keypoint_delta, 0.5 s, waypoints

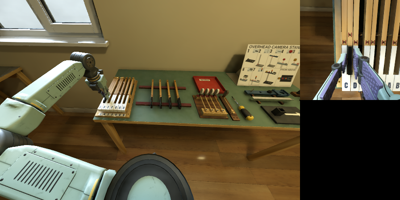R -285 441 461, 2 99 17, 100 -1 -4, 15. Camera 517, 0 73 69, 100 0 0

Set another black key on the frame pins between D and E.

R515472498501499502501499502
